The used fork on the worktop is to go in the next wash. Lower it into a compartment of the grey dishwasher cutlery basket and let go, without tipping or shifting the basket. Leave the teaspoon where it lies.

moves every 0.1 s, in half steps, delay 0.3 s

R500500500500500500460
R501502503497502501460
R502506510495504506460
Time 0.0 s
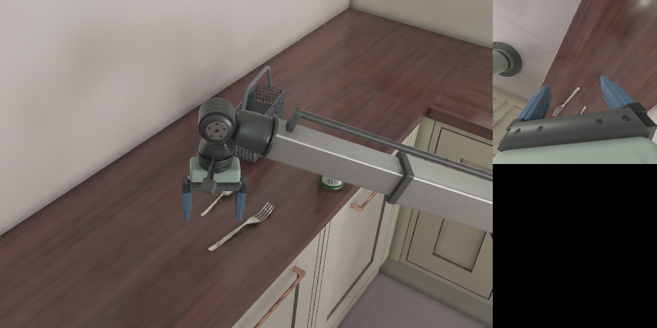C537 R484709475496600495400496492094e510660478

R507512519489508510500
R510518527482514514460
R511522534479518517465
R513524539476520518500
R515526544474520517500
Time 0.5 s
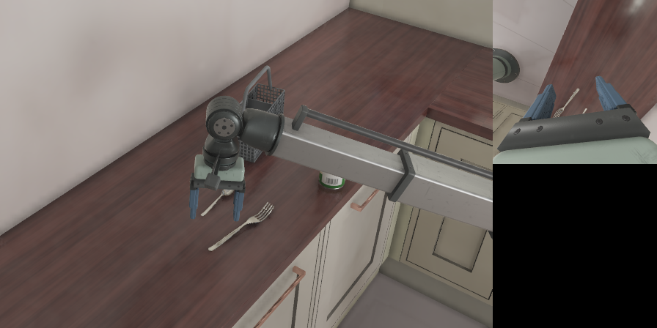C537 R485710478490599489401490497073e513661482

R515528547473522516500
R516530550471522515500
R519532553472524513500
R521536559473524510500
R524540567474526503500
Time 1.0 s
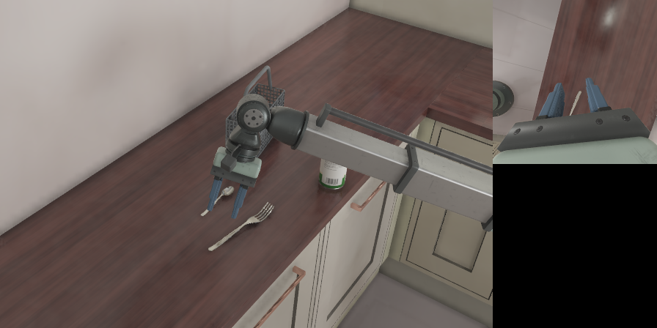C537 R489717489471591470405477520042e527671501

R525544569474528499500
R529550575474528499500
R529552575475528497500
R527556574474526494500
R521566567474524494500
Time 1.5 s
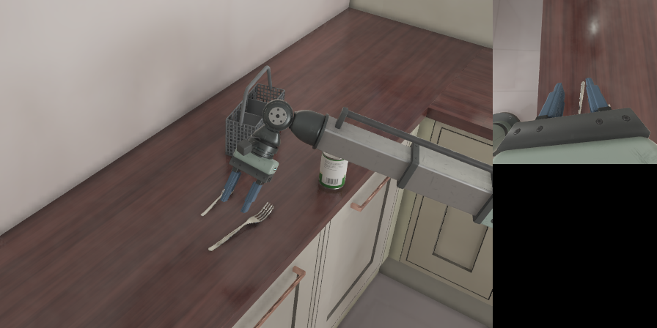C537 R495728507458580457415481548042e542687523

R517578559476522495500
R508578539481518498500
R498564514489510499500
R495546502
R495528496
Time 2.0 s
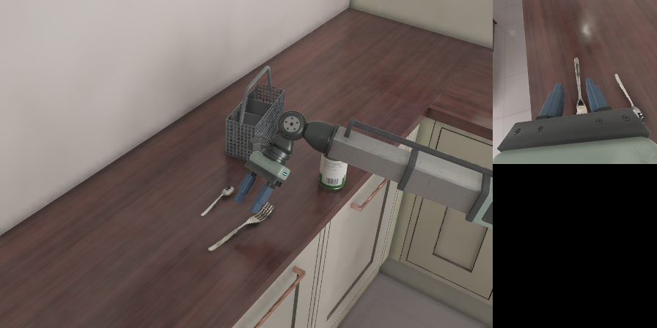C537 R501746525450571450428498569042e553707544

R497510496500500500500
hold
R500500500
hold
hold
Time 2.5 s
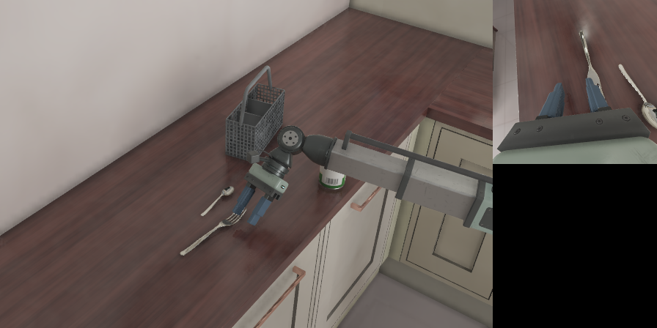C537 R500755525449569449430501571042e553718545

R497496501
R494486499
R478480496504500497500
R454478494504498495500
R435486492501496498500
R422496488497496501500
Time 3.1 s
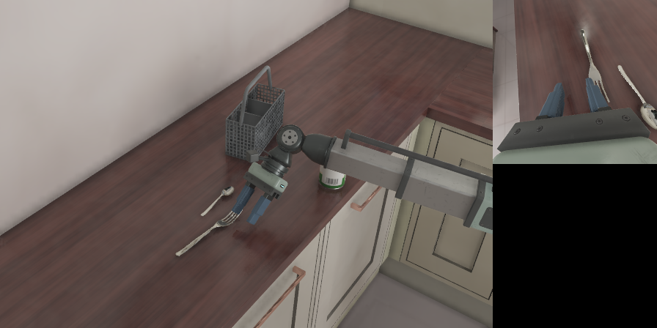C537 R500755525449569449430501571042e552717545

R432510484
R458522487498498504500
R479522492
R491516496
R497508496
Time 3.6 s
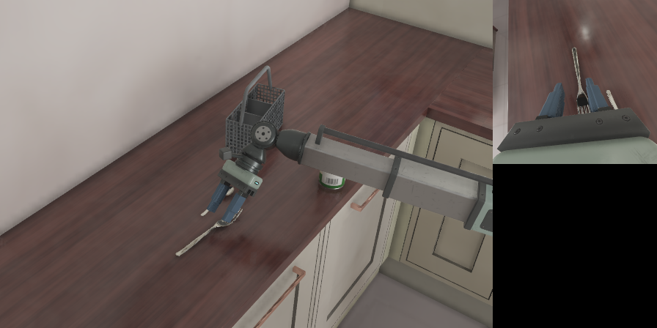C537 R485751523451570448428501569042e535714544

hold
hold
R500502500
R498506499
R497512496500500500484
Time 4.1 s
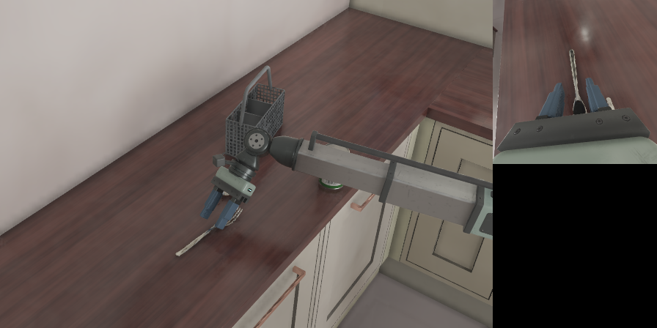C537 R481755521450569447428501569042e533718543

R496518494
R496520494
R497514496
R498508499
hold
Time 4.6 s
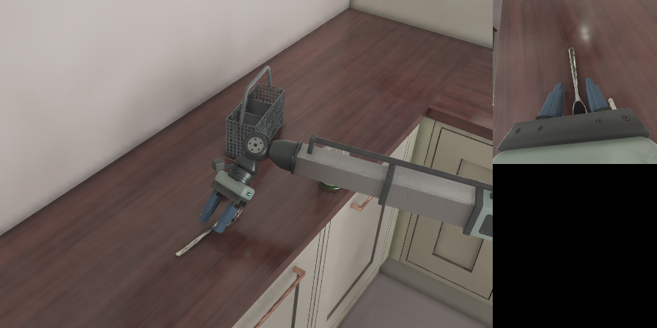C537 R480758520450569447428501569042e532720543

hold
R500500500500500500474
hold
hold
hold
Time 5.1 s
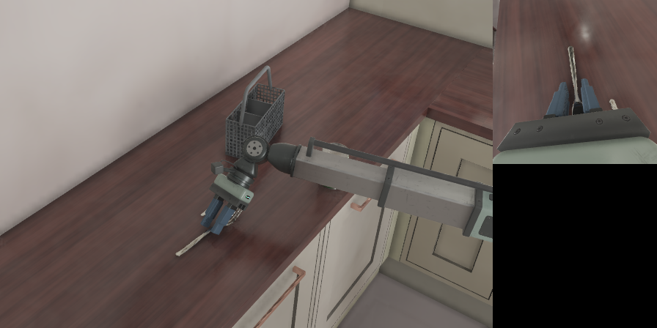C537 R480760520450569447428500569022e532722542

hold
hold
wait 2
R502486501
R502470505504498502500
R509452519511496505500
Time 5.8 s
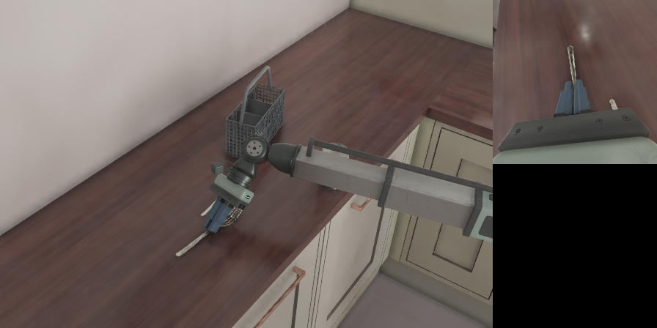C537 R480760520450569447428500569007e532722542

R513442533519492511500
R520440542524488514500
R522448548528484515500
R524458553531484514500
R524460553531484514500
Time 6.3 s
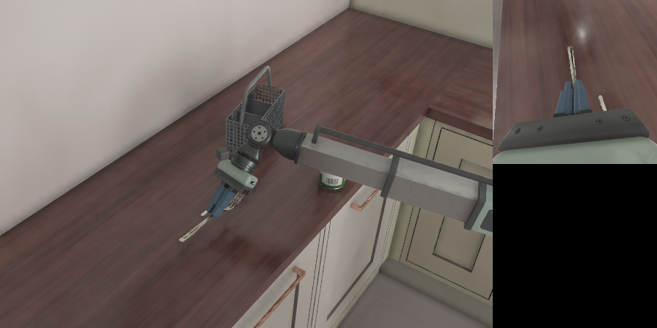C537 R481751524449571451425492566006e534713544

R524462553531482514500
R525462554532482513500
R525466556530482512500
R524466553530480512500
R524466553531480510500
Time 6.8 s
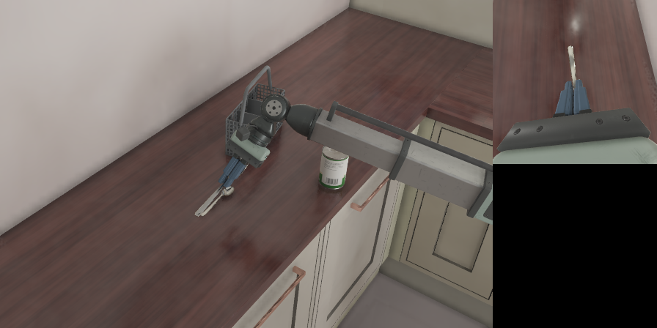C537 R489737539445576465419462545006e542699550

R525466556531482510500
R526464557531480510500
R526466557532480511500
R525468556532480508500
R525466554530480507500
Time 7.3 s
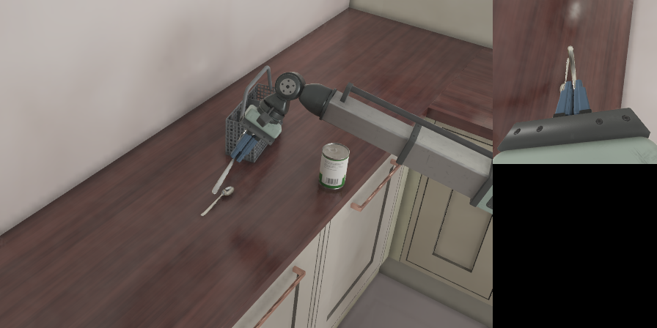C537 R495728554443579478418445516006e550690556

R525468554530480507500
R525468556532480506500
R523468555531480504500
R525468556531480504500
R526468557531480504500
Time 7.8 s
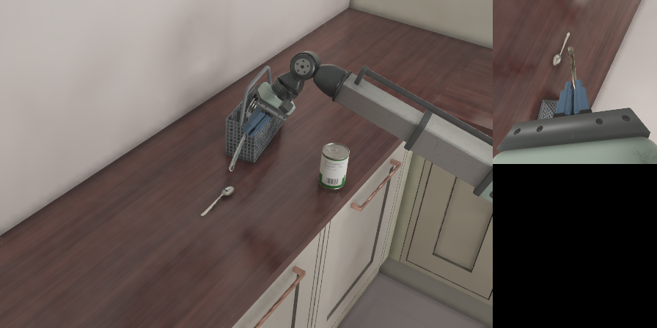C537 R503719570440579490423439483006e558681564

R525468554531480504500
R523468555531480504500
R526468558532480502500
R524470553533482500500
R525470556533482500500
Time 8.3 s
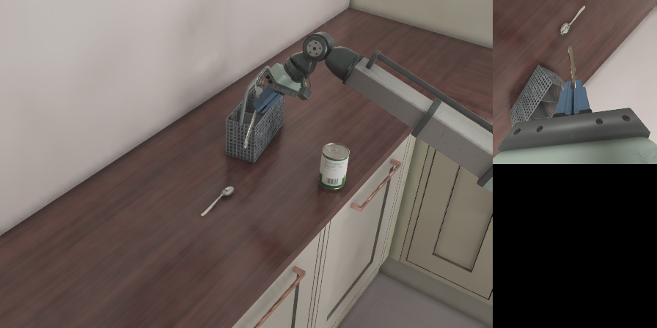C537 R509711583438579500430445454006e565674571

R523470555533482500500
R523470555535482501500
R524472553535484501500
R523472555534484498500
R521474554534484498500
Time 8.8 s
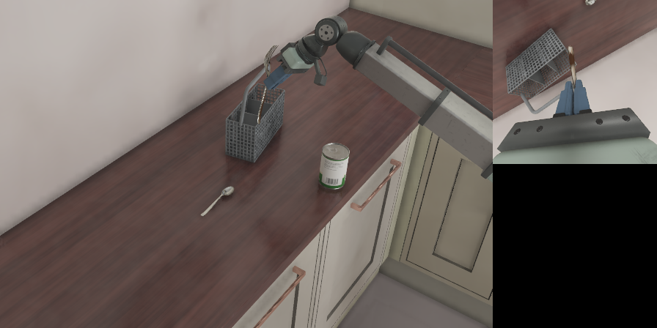C537 R516701600436576514443466425006e572667578

R517478552532486497500
R513488544528490498500
R505496531521492499500
R500502518512496499500
R498506510504498500500
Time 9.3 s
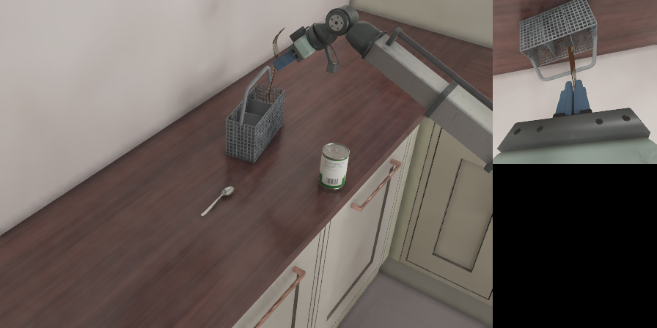C537 R522695614435570528454493411006e578664584

hold
R499502502500500500500
R500500500
hold
R498500499
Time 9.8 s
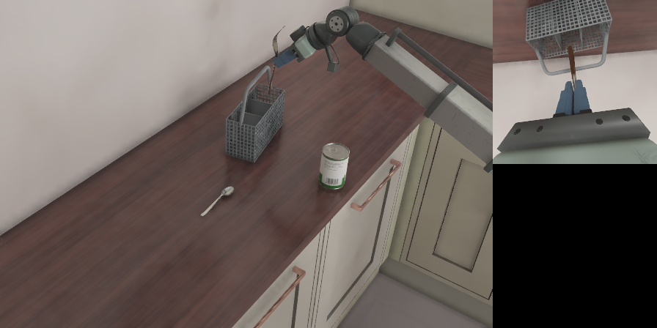C537 R522696618434568531457500410006e578665586

R495508502502500501500
R489518504
R484534506504500502500
R481550507503500504500
R488558503
R492562503
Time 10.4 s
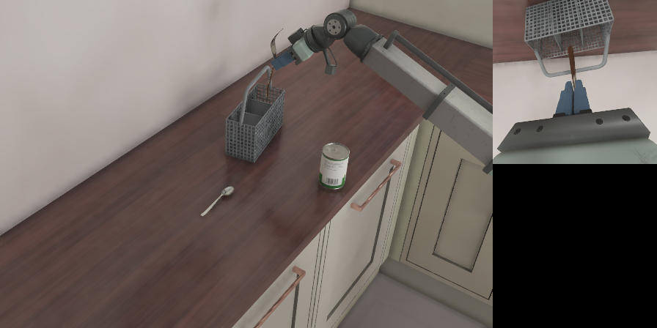C537 R520698619434568532457501410006e577667586

R495562502502500501500
R495564502
R492560503
R489560504500498500500
R487550505
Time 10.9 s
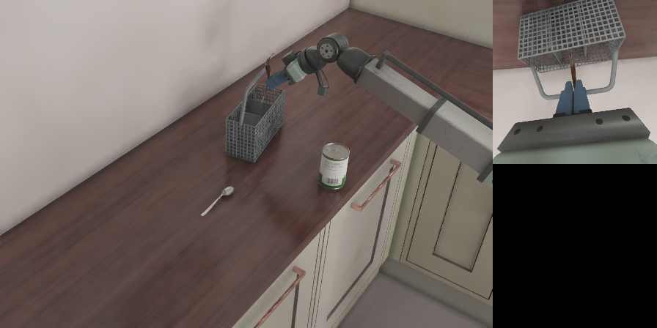C537 R518713620433567533457501410006e575682587

R486544507
R486536507
R489528506
R491518505
R495508502
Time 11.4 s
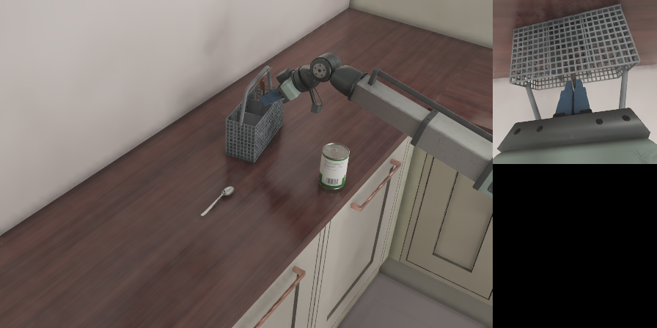C537 R514728621432566532458502409006e573695588

hold
hold
hold
R500500500500500500526
hold
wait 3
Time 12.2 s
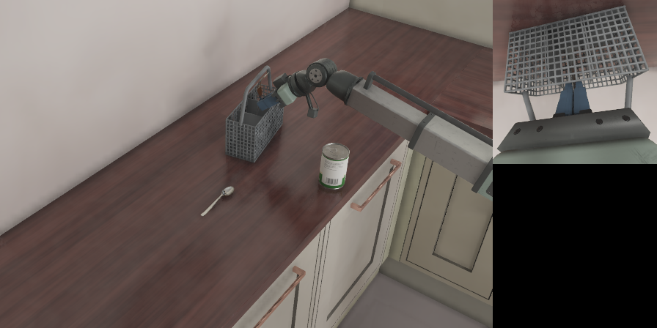C537 R512733622432566532458502409006e571699589

hold
hold
hold
R503498499
R506494496
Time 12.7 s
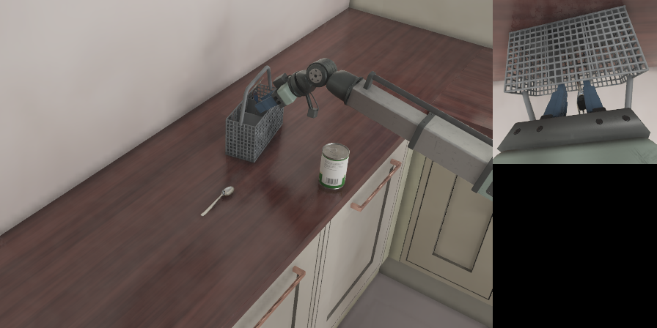C537 R512733622432566532458502409032e571699589

R514486493
R522474491
R531458486500500500527
R540446481
R546432477
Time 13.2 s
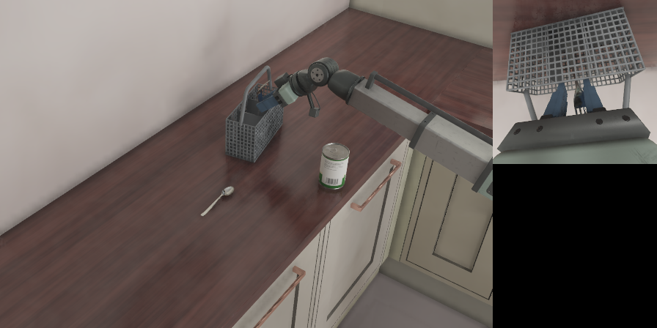C537 R514731621433566532458502409032e572698588

R545420479
R540418481
R534422485
R523440489
R514460493
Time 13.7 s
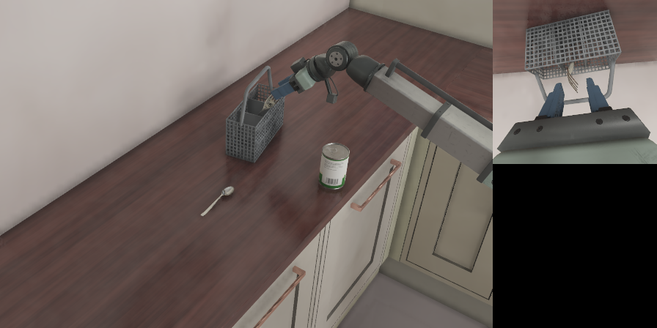C537 R523717617432566532458502409044e582684583

R505482498
R502492501
hold
hold
hold
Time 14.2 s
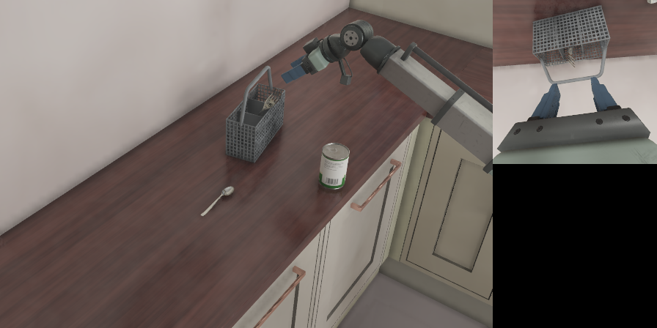C537 R530701613433566532458502409059e588672581

hold
hold
hold
hold
hold
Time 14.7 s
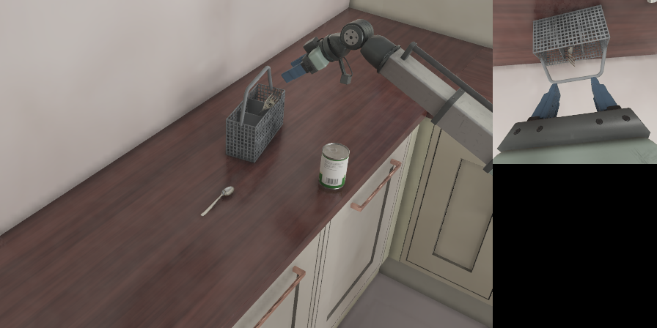C537 R530700614433566532458502409059e588671581

hold
hold
hold
hold
hold
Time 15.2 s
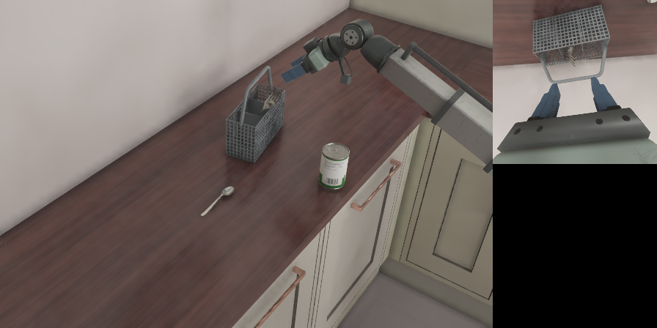C537 R530700614433566532458502409059e588671581

done
